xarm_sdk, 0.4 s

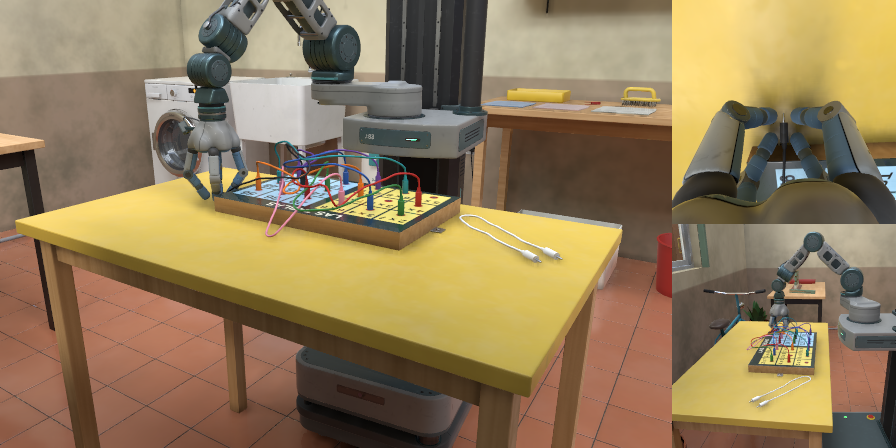R 466 -254 25, 1 0 -100, -59 81 0, 32, tips 0 -25 157, 26 0 158, 0 26 158, -26 0 157. Base. Camera 1447 556 349, -84 -44 -31, -46 89 -1
arm.set_servo_cartesian([466.0, -254.0, 24.9, -179.9, 0.3, -143.9])
arm.set_gripper_position(172)
arm.move_thumb(0.0, -25.5, 157.2)
arm.move_index(25.6, 0.0, 157.6)
arm.move_middle(0.0, 26.0, 157.6)
arm.move_ring(-25.8, 0.0, 157.5)
base.move(0.0, 0.0, 0.0)

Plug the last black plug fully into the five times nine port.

arm.set_servo_cartesian([465.8, -251.0, 20.8, -179.9, 0.3, -143.9])
arm.set_gripper_position(125)
arm.move_thumb(0.0, -21.5, 157.2)
arm.move_index(20.5, 0.0, 157.6)
arm.move_middle(0.0, 21.0, 157.6)
arm.move_ring(-20.8, 0.0, 157.5)
